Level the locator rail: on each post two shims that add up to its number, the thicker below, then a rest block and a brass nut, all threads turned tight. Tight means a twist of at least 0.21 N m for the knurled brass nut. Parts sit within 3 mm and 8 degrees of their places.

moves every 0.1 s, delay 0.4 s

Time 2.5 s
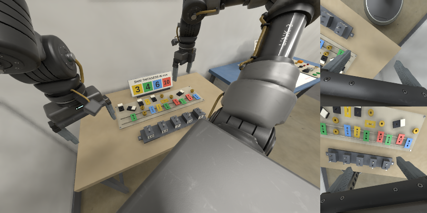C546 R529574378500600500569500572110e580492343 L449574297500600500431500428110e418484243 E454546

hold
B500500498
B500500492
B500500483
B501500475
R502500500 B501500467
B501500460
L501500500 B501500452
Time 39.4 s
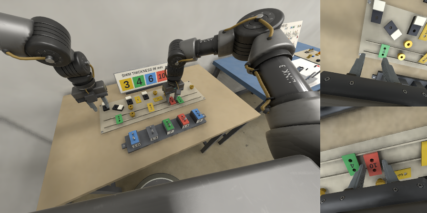C550 R518623363500600499407500462042e568527339 L432598328500600500592500539042e389502291 E490550

R500500500500500500460
R500500500500500500460
R500500499500500500460
R500500499500500500490
R500494500500500500490
R500483500501500500490
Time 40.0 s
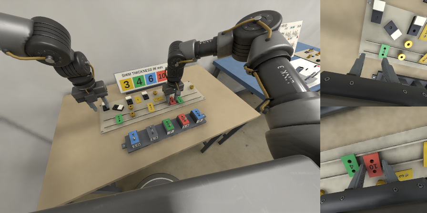C550 R518624363500600500407500462036e568528339 L432598328500600500592500539042e389502291 E490550

R496471492
R490463480
R484465467
R479474458
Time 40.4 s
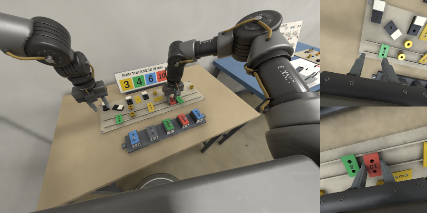C550 R518622363500600500407500462033e569526338 L432598328500600500592500539042e389502291 E490550

R477482453e486483494
R476484452
R476486451
R475489451
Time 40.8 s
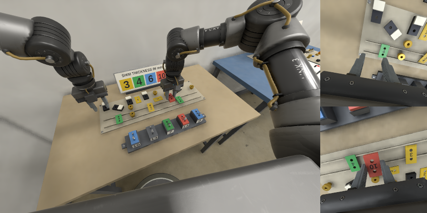C550 R513608354500600501407500462033e568517336 L432598328500600500592500539042e389502291 E490550

R475493450
R474496449
R477500454
R481503462e471498494
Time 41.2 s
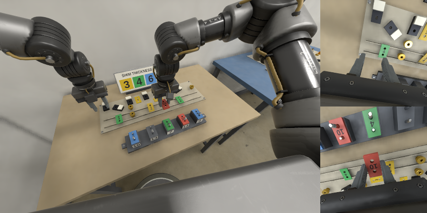C550 R503602333500600501407500462033e560512333 L432598328500600500592500539042e389502291 E490550

R487506474499500500500e478500495
R493509485
R497508493
R499504498
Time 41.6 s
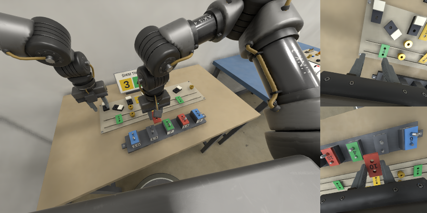C550 R493601314500600501407500462033e547510331 L432598328500600500592500539042e389502291 E490550

hold
hold
hold
R500501500
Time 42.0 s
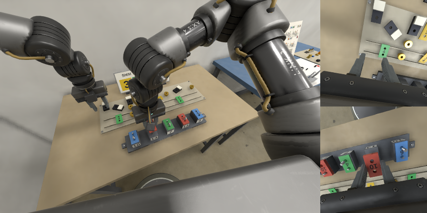C550 R490604307500600500407500462033e542511330 L432598328500600500592500539042e389502291 E490550

R501503500
R501504500
R500505500
R500505500
R500505500
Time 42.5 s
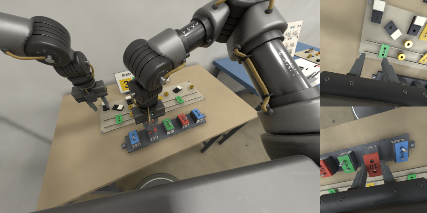C550 R490604308500600500407500462033e542512331 L432598328500600500592500539042e389502291 E490550

R500505500
R500505500
R500505500
R500505500
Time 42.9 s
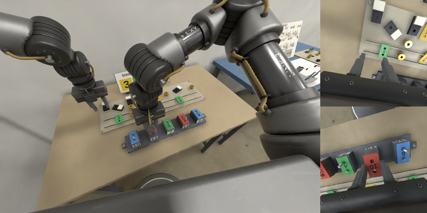C550 R490606308500600500407500462033e542513331 L432598328500600500592500539042e389502291 E490550

R500505500
R500505500
R500505500
R500507500
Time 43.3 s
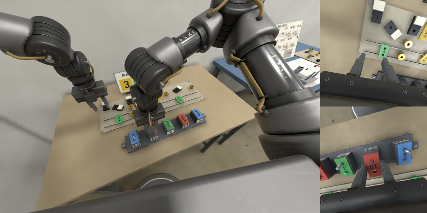C550 R490609308500600500407500462033e541515332 L432598328500600500592500539042e389502291 E490550

R500509500
R500509500
R500505500
R500504499
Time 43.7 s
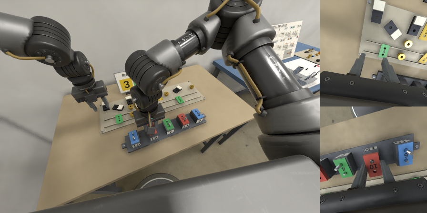C550 R490610308500600500407500462033e541516332 L432598328500600500592500539042e389502291 E490550

R500505499
R500505500
R500504500
hold
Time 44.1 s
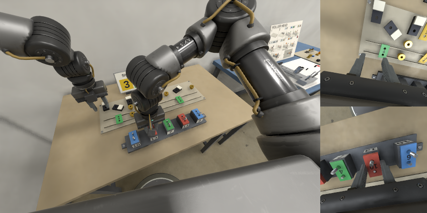C550 R490613308500600500407500462033e540519333 L432598328500600500592500539042e389502291 E490550

R500501500
hold
hold
R500500500500500500500
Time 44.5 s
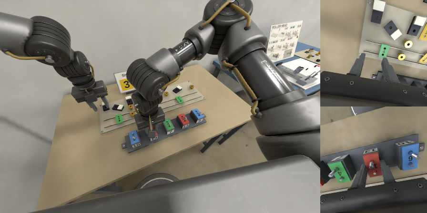C550 R490615308500600501407500462033e539520333 L432598328500600500592500539042e389502291 E490550

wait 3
R500500500500500500510
R500500500500500500509
hold
hold
R500496500 L501501500
R500486500499500500500 L503504500
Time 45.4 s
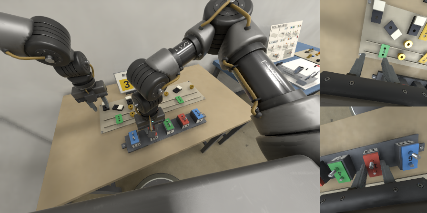C550 R490615308500600501407500462042e540520333 L432598328500600500592500539042e389502291 E490550

R500474502 L506508501
R500462507501500500500 L510512502
R499462517503501500500 L512514502
R497480535505502501500 L513515501
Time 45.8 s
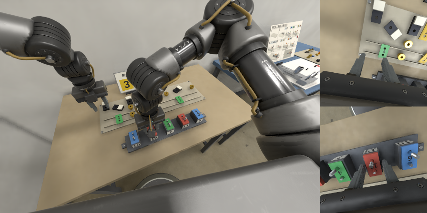C550 R490612308500600500407500462042e541518333 L433599328500600500592500539042e389503292 E490550

R496500549506503502500 L513516502
R496512554506503503500e508509506 L512517503
R496519554507503503500 L511517503
R496524551508503503500 L510517501
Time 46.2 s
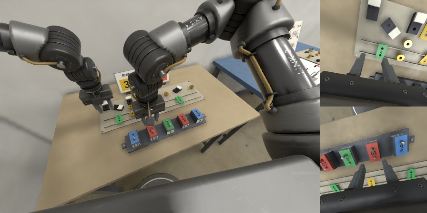C550 R489599316499600504407501463042e545509330 L437604329500600500592500539042e392506297 E490550

R497526544507502503500 L508517501
R497526534505501502500 L505515501
R498524523504501502500 L503511501
R499520512 L501508500
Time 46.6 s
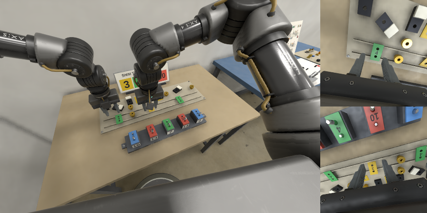C550 R488606338495599513405500468042e547515333 L442612330500600500592500539042e396511301 E490550

R500513504 L500505499
hold
R500502500
hold
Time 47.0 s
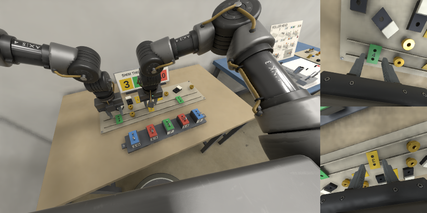C551 R487616348493598518405499469042e547523336 L443617330500600500592500539042e398515303 E490550

hold
hold
hold
R501499499
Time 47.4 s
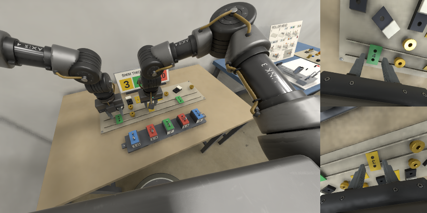C550 R487618349493598519405499469042e547524336 L443618330500600500592500539042e398515304 E490550

hold
hold
hold
R500505501 L501504500
R499510502 L501509500
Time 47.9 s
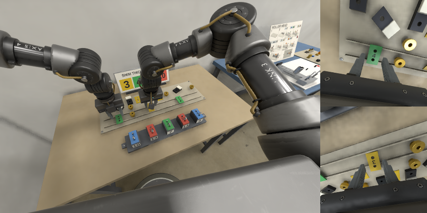C550 R487617349493598519405499469042e547524336 L443618330500600500592500539042e398515304 E490550

R499515503 L501514500e505507505
R499515503 L501514500
R499512502 L500511500
R499507501 L500507499
R500503500 L500503499
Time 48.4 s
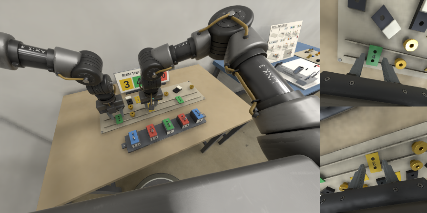C550 R487621349493598519405499469042e547527337 L444621330500600500592500539042e398517305 E490550

hold
L500500500
R500500500
R500500500500500501460 L500500500501500500460
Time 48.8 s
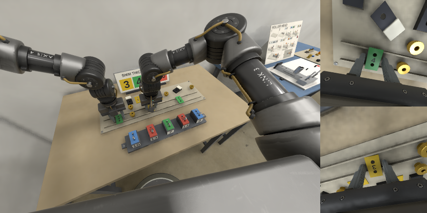C550 R487625350493598519405499469042e546530338 L444625330500600500592500539042e399520306 E490550

R500500500500500500460 L500500500501500500460
R500500500500500500461 L500499500500500500460
L500499500500500500466
R500498500 L500498500
R500490499 L500490500
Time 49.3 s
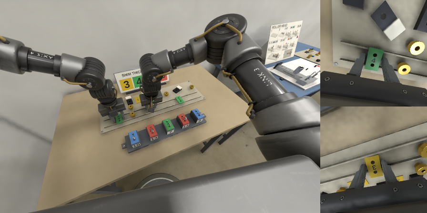C550 R487625350492598519405499469033e546530338 L444625330500600500592500539041e399520306 E490550

R501479498 L501480498
R505467492499499499500e507474494 L506468493
R510461484498499499500e511468492 L512462485
R518464474496499498500e517470492 L520465477
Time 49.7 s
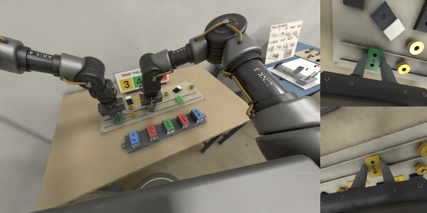C551 R487623350493598519405499469033e547529337 L444623330500600501592500539033e398518305 E490550

R523472466494498498500e520476493 L526473471499501501500
R526479463494498497500 L529479468
R527483461494498497500 L530483466
R528489458493497497500 L531489464e523485499
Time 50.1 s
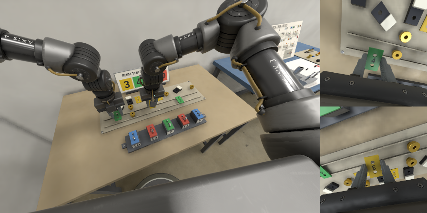C550 R491609344494599516405499468033e552517335 L449609325500600501592499539033e400508301 E490550

R528494458493497497500 L530495465e527488502
R524500464494498497500 L527500470
R518505473495499498500 L521504477
R511509483496499498500 L512508486499501499500
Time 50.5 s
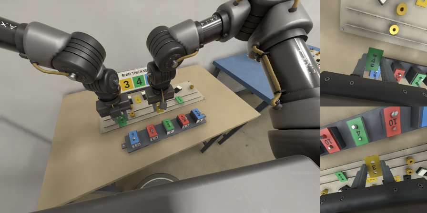C550 R502601327497600508407500464033e560510332 L461601310500600501592500539033e408500300 E490550

R505510491 L506510493
hold
R500502499 L500502499
R501500499
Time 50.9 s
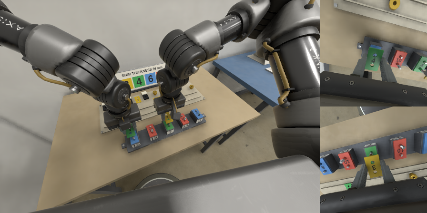C550 R510603315500600501407500462033e564510333 L470603300500600500592500538033e417500302 E490550

hold
hold
R500502500499500500500 L500502501
R500504500 L500504501500499500500
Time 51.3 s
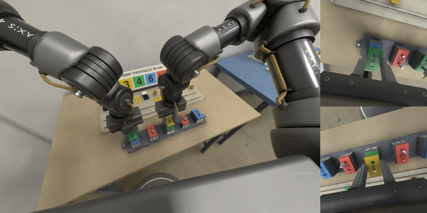C550 R510605315500600500408500462033e564512333 L471605299500600500593500538033e418501303 E490550

R501505500 L500506500
R501505500 L500506500
R500505500 L500505500
R499505500 L500505500
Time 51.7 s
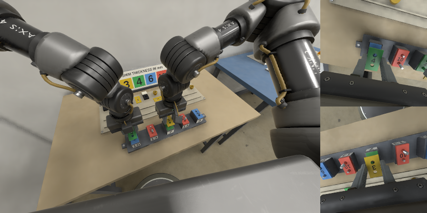C550 R511605314500600499407500462033e564513334 L471605300500600500592500538033e419502304 E490550

R500504500 L500505500
R500505500 L500505500
R500505499 L500505499
R500505499 L500505499
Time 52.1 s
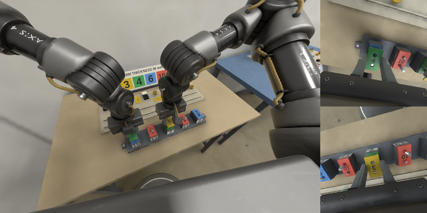C550 R511607314500600499408500462033e564514334 L471607300500600500592500539033e419503305 E490550

R500505500 L500505500
R500505500 L500505500
R500505500 L500505500
R500505500 L500505500
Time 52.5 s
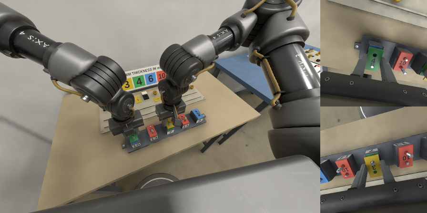C550 R511610314500600500408500462033e563516335 L471610299500600500592500539033e420505306 E490550

R500505500 L500505500
R500505500 L500504500
L500502500
L500501500
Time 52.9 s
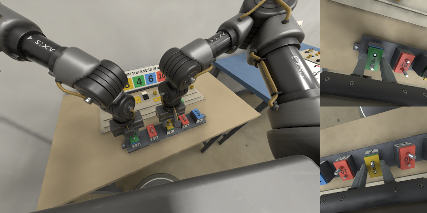C550 R511612314500600499408500462033e562518336 L471612300500600500592500539033e420507307 E490550

hold
hold
R500500500 L500500500
hold
hold
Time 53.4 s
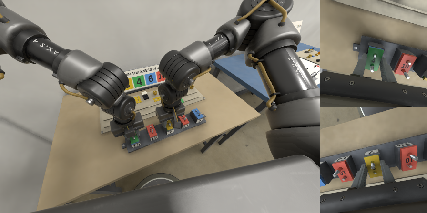C550 R511613315500600500408500462033e562519336 L471613300500600500592500539033e421508308 E490550

hold
R500500500500500500510 L500500500500500500510
R500500500500500500509 L500500500500500500509
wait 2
R500497500 L500496500
R500489499 L500486500
R500479500 L499475502501502500500
R499469502500502500500 L495466506500509500500
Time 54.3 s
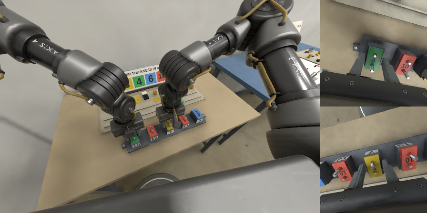C550 R511613315500600500408500462042e562519336 L471613300500600500592500539042e420508308 E490550

R498467509500508500500 L490467514500518500500
R494479523500519500500 L484483524500530500500e480490488
R491494536500528500500 L480498532500538501500
R490503542499532499500e494497499 L477506535500541501500
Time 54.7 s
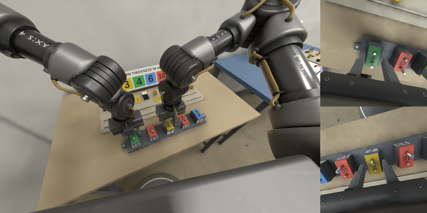C551 R511607315500600500407500462042e564513334 L470606300500600500593500536042e417501303 E490550

R491507542500532499500e490497499 L477508535500542500500
R490508540501532500500e490505502 L477509533500542500500
R490510538501532500500 L478510533500542500500
R491512539501531500500 L478511534501542500500
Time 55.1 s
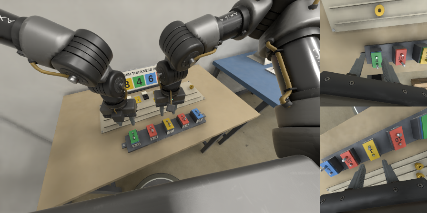C550 R508600326500600499400500492042e565510333 L463600311500600500600500491042e409500300 E490550

R491514540501531500500 L478512535501542500500e496507503
R491515540501531500500 L478512534501542500500e501505504
R490514538501531500500 L478511533501542500500e499510506
R490514538501531500500 L478512533501542500500e496518508
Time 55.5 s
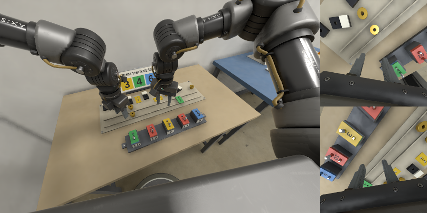C550 R504603343500600499408501538042e560514334 L454604326500600500576499435042e404505301 E490550

R491516535501528500500 L479514531500540500500e495524510
R494518527501521500500 L483515526500533500500e498521509
R496517517501514500500 L488516519501523500500e499518508
R498514508501507500500 L494514510501513501500e499516506
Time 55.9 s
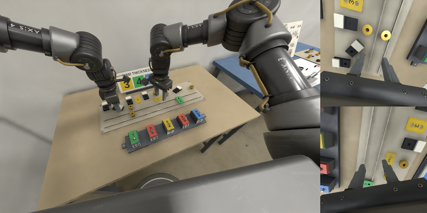C550 R500609359500600499434501575042e552522337 L444609340500600500525500403042e403510303 E490550

R499509503501503500500 L498510503501506501500e498513504
L500505500
R500501500
L500500500
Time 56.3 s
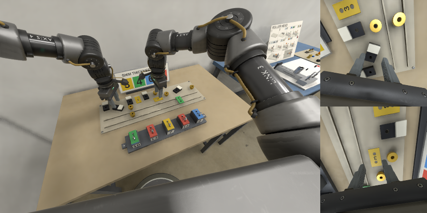C551 R497616369500600500458500591042e547529337 L437616350501600499483500402042e402518306 E490550

hold
R500500499500503500526
R500500500500510500500
R500500500500520500500e500500500
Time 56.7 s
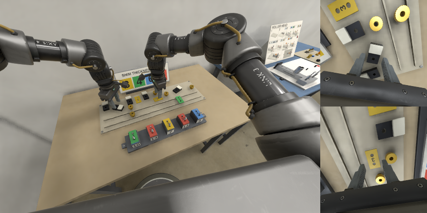C550 R497618370500600500459500591042e546530338 L437618350500600500479500402042e402519307 E490550

R500500500500530500500e500499500
R499500499500536500500e500497499
R500500499500539500500
R500500499500540500500e501501500
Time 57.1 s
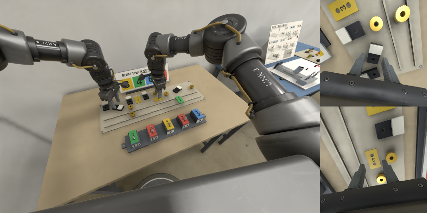C550 R497618370500600500469500595051e547530338 L437618351500600500480500402042e402519307 E490550

R500500500500540501500e501498500
R500499500500540501500
R500499499500540500500e500500500
R500500499499537500500
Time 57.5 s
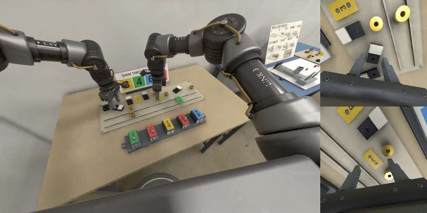C550 R497618370500600500522500598068e546530338 L437618351500600500480500402042e402519307 E490550

R499500500500531500500e500501500
R500500500500524500500
R500499500500517500500
R500500500500510500500e500500500
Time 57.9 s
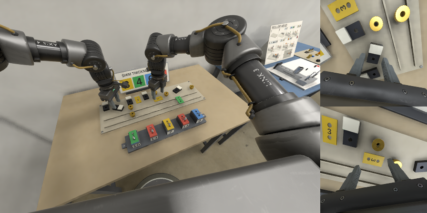C550 R497618370500600500572500570068e546530338 L437618350500600500480500402042e402519307 E490550

R500500500500504500500
hold
hold
hold
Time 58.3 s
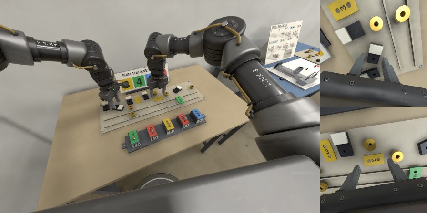C550 R497618370500600500590500543068e547531338 L437618351500600500480500402042e402519307 E490550

R501505498 L501505499
R501511496 L501510498500499500500
R500517496 L501515498
R500518497 L500516500
R500514498 L500513500
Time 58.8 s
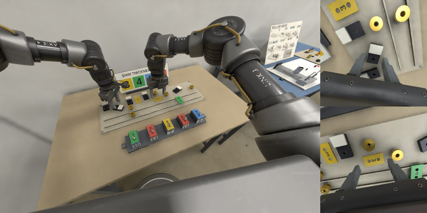C550 R497618370500600500591500541068e547531338 L437618350500600500480500402042e402520307 E490550

R500508499 L500508500
R500504499 L501503500
hold
L500500500
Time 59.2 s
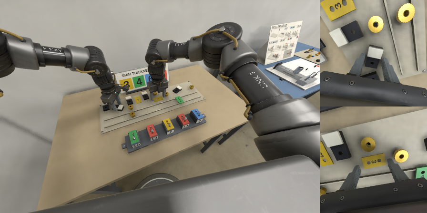C550 R497625368500600500591500541068e547536339 L437624350500600500481500402042e402524309 E490550

hold
R500500500500500500460 L500500500500500500460
R500500500500500500460 L500500500500500500460
R500500500500500500460 L500500499500500500460
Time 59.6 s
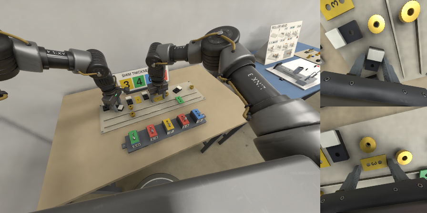C550 R497626368500600500591500541068e547537339 L437626350500600500480500402042e402525309 E490550

hold
R500500500500500500490 L500500500
R500500500500500500490
R500499500500500500490 L500498500
R500491499 L500489500
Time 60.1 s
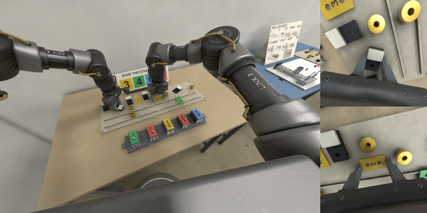C550 R497626368500600500591500541059e547537339 L437626350500600500480500402034e402525309 E490550

R501481499e503483497 L501478499500499500500
R506469496500496500500 L505466492500491500500
R512463492500491500500 L510460484500482500500
R521468485500483500500 L516467476500472500500
R530478479500476500500 L521479470500464500500
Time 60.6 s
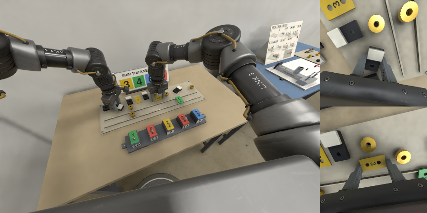C551 R497623368500600500591500541059e548533338 L438622350500600500481500402034e402522308 E490550

R535485477499472500500 L522487467499460500500e497493496
R536488476499471500500 L522489467499460499500e499494497
R536489475499470500500 L522490467500460499500e501495498
R536489475500470500500 L521490467500460500500e504496500
